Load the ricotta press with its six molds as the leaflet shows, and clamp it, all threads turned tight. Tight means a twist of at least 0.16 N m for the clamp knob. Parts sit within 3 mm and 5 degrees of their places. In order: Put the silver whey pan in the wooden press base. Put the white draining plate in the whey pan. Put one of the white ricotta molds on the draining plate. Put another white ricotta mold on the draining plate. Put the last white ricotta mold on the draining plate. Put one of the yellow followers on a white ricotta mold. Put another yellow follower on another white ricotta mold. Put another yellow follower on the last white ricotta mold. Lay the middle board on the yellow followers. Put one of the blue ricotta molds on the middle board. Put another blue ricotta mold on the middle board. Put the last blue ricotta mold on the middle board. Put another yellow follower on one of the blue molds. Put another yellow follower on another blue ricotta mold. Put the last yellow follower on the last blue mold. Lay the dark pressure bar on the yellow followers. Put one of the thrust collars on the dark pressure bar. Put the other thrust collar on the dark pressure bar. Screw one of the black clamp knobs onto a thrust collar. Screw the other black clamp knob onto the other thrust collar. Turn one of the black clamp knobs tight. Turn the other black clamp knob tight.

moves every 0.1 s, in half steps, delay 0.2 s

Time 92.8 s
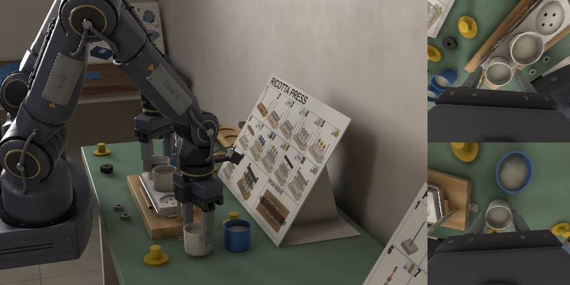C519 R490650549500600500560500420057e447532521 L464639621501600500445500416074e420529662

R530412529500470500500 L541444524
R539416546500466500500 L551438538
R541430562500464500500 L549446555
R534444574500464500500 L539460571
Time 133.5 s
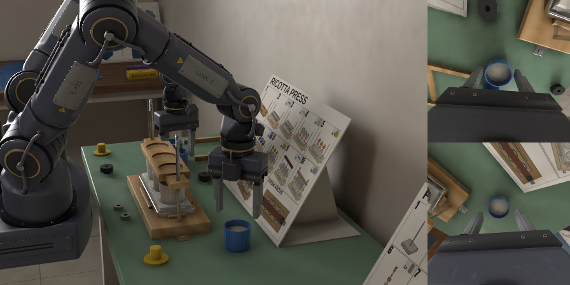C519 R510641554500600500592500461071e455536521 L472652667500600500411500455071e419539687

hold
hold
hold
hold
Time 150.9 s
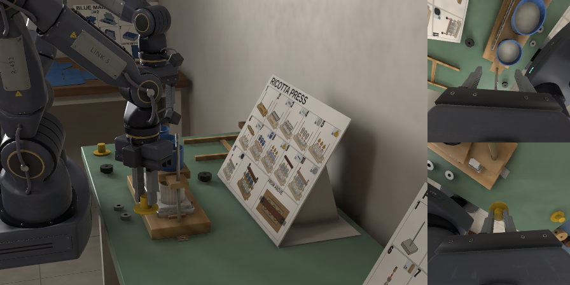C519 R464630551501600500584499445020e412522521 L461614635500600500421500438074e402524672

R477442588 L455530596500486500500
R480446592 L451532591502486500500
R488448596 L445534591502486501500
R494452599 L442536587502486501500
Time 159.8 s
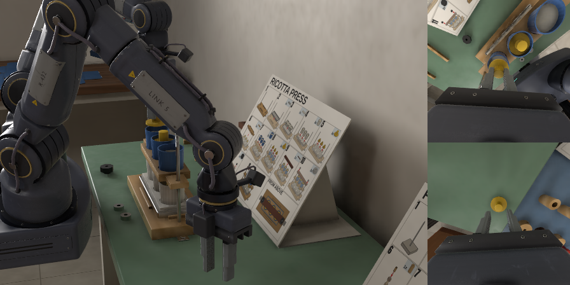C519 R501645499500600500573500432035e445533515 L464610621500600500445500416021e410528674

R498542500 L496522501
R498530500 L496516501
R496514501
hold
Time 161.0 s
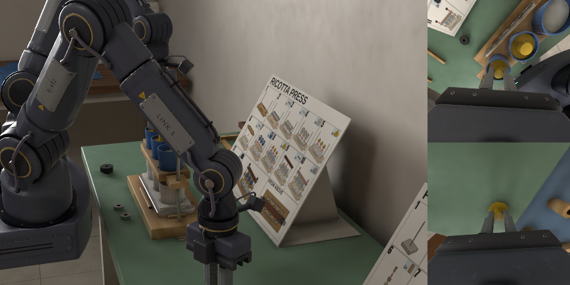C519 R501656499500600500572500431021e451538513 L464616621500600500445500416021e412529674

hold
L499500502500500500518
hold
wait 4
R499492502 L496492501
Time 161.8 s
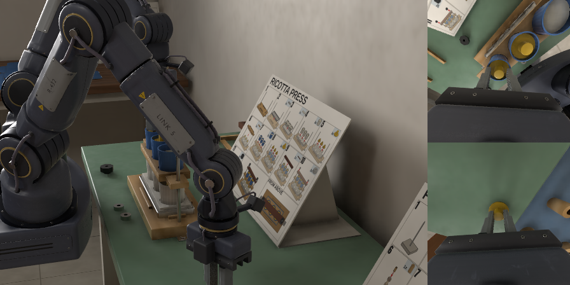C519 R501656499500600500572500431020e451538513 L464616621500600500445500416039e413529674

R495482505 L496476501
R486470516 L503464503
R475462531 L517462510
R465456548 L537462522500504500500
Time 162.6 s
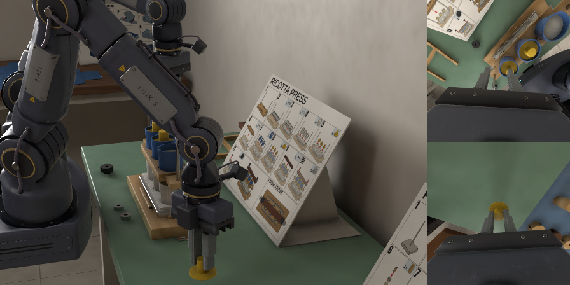C519 R492643511500600500572500431020e440529518 L473605627500600500443500418039e412529675

R451446583 L562502589500520498540e524528531
R454446584 L557510593500522498540
R456446586 L553516592501522498540
R458446587 L549522593502522500540
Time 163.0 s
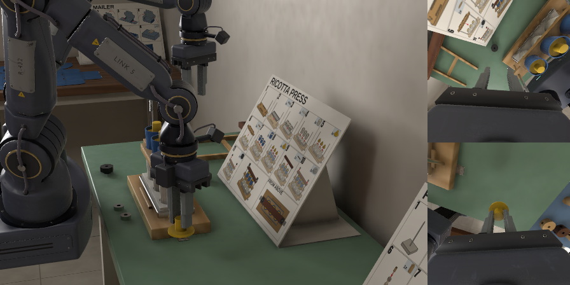C519 R482632529500600500572500431020e423523521 L487603646500600499431499427044e417534680

R461448589 L547526593502522500527
R464448592 L545528594502522500500
R466450593 L542528592500524498500
R469450595 L541530595500524498500
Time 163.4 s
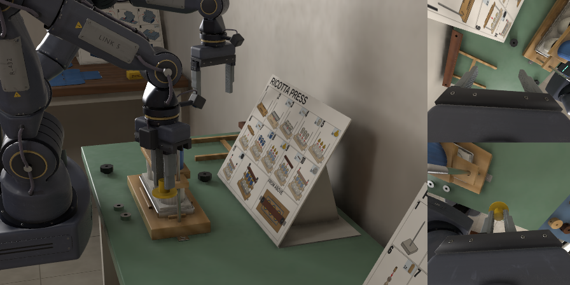C519 R473621547500600499572499431020e411523521 L498608666500600500420500440093e422540686

R474452598 L541534597502522500500
R484458599 L539536595502522500500
R494464599 L537536596500522500500
R507478585 L532536593501522498500
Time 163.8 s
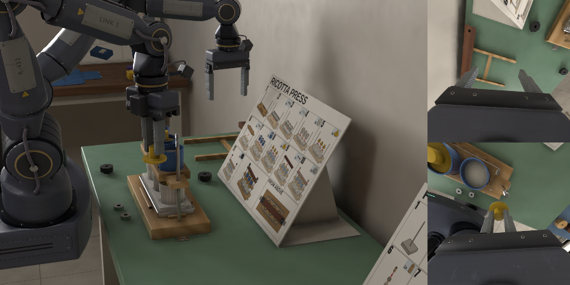C519 R468610567501600499572499431020e411523520 L508616687499600500411499455093e429549691

R522494569 L532538593501520498500
R529506548 L530540591502516500500
R530512527 L525540582502512500500
R524510512 L517536566
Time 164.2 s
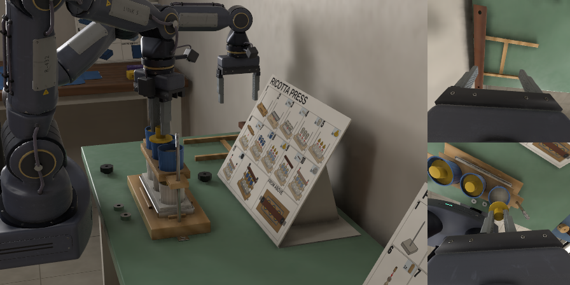C519 R471607584500600500572500431020e425523524 L515624707500600499405499469093e436562695

R511506503 L510530545
R502500500 L504520524
R498498499 L502506508500502500500
hold
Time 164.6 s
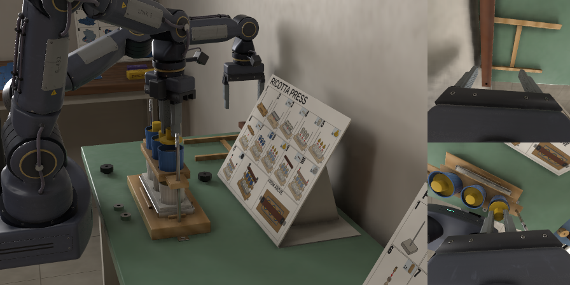C519 R475609587500600500572500431020e431524527 L519632720500600500404500473093e444574695

hold
hold
hold
hold
R497500497 L497498497
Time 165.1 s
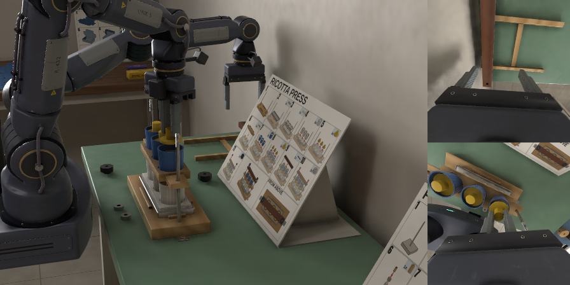C519 R475609587500600500572500431020e431524527 L519632721500600500403499474093e446577694

hold
hold
L500498498
hold
R500500498 L499500496
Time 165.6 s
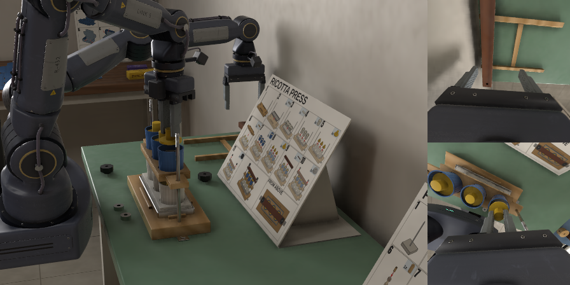C519 R475609587500600500572500431020e431523527 L519632721500600500403500474093e445576694

R498508499 L500510494
R496518499 L503524489
R496524499 L512542476
R498526499 L522552465
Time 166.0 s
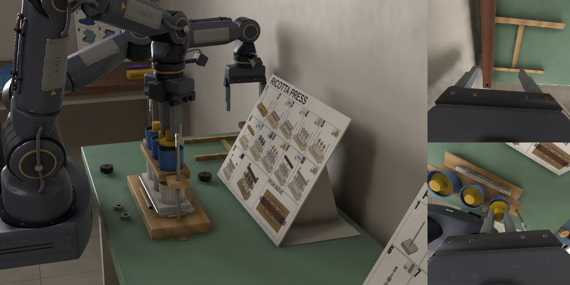C519 R474610587500600500572500431020e431524527 L520634720500600500403500474093e446577694

R500522498 L524552465
R500516498 L518548473
R498506499 L508546483
L502550491
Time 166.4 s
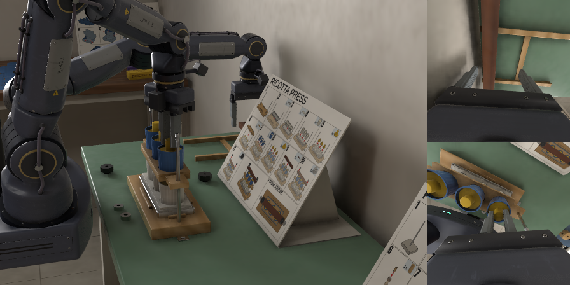C519 R475616587500600500572500431020e434524528 L524645714499600500403499474093e449582692

L498542499
L498530500
L498514500
hold
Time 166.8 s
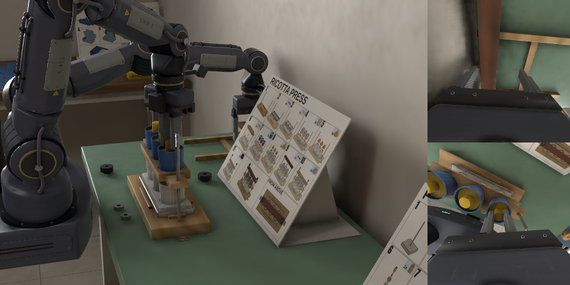C519 R474616587500600500572500431020e434524528 L525655712499600500403499474093e450586692

hold
L496498499500498500460
L498498499500500500460
L498498499500500500460
hold
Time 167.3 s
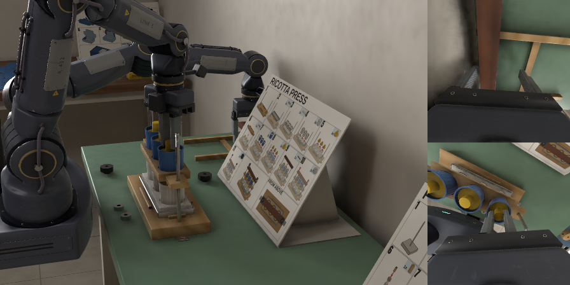C519 R474616587500600500572500431020e434524528 L525656712500600500404499473093e450587692

hold
L498498500500500500460
L498498499500500500461
hold
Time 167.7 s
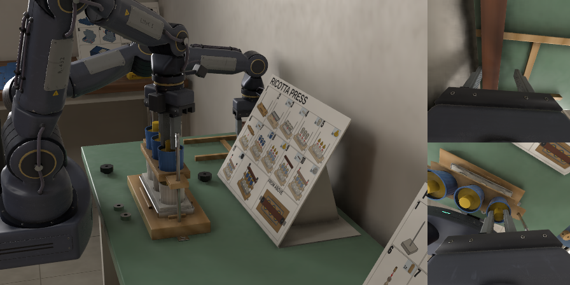C519 R474616587500600500572500431020e434524528 L525656712500600500404499473063e450587692

hold
hold
hold
hold
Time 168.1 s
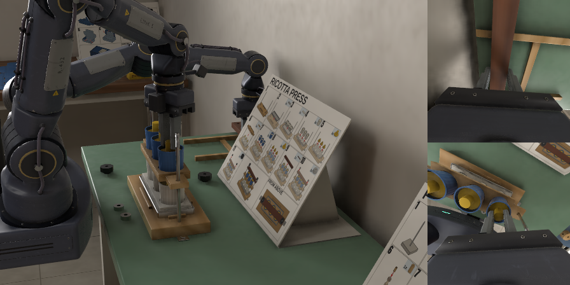C519 R474616587500600500572500431020e434524528 L525656712499600500404499473036e450587692

R498500500500500500518
hold
hold
hold
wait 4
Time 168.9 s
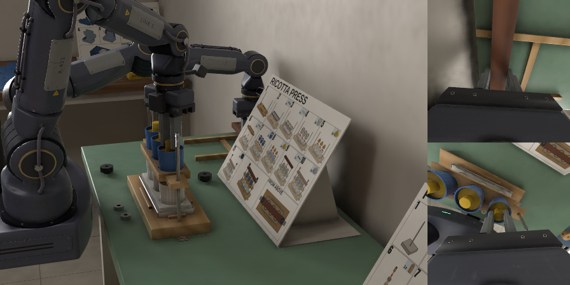C519 R474616587500600500572500431024e434524528 L525656712499600500404499473035e450587692

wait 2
R498490499 L496490499
R498476499 L495472497e495494505
R490464494 L484450494e481468515
R477460489500502500500 L465432491
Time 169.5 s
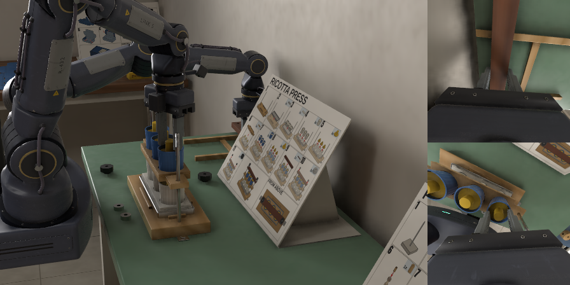C519 R474616587500600500572500431038e434524528 L525656712499600500404499473035e450587692

R462456481500508500500 L442424484
R452456467500514500500 L425428474
R455464452500520500500 L416434464
R463482437500524500500 L412438455
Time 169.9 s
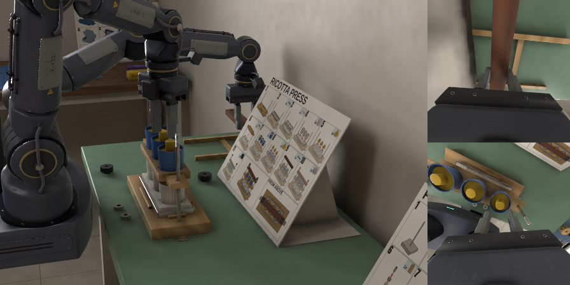C519 R470607585500600500571500429038e426523525 L518643711500600500404500473035e441574698

R476506424500528500500 L416442445
R490528412500532500500 L420446438
R503544406498534500500 L428450430e437442489
R513554408498536500500 L435452424498498500500
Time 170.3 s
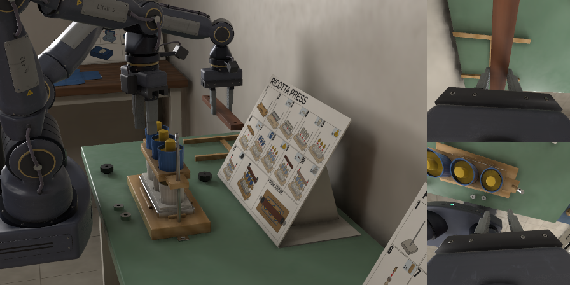C519 R463604572500600500557500418038e409523518 L500630701500600500404500473035e424554701

R522560410500538500500 L443452414
R529564412500538500500 L453452407
R533562421498532500500 L464456402
R537564428498526499500 L472458398
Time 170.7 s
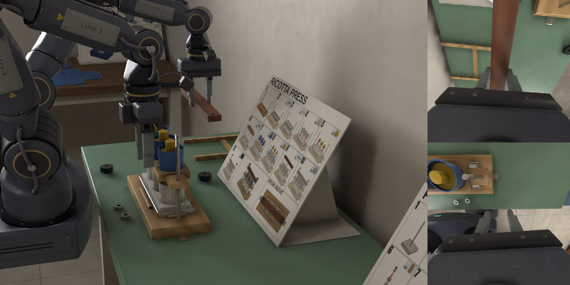C519 R465615552500600501533501406038e402524519 L486620685500600500404500472035e411542697

R532554446500518498500 L482460397
R524542465500510498500 L489460393
R514528482 L497464391
R504512493 L503466392
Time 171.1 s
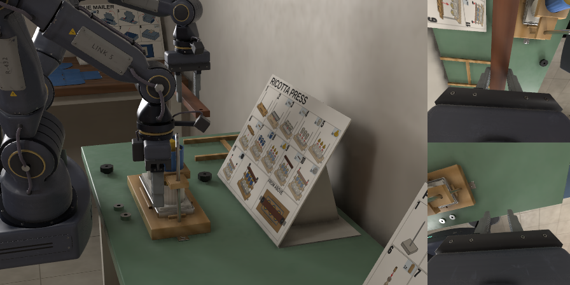C519 R472628537499600501514501401038e412522521 L480611664500600500404500472035e408535690

L509470392500498500500e550506469
L512472396
L515474391
L518476392
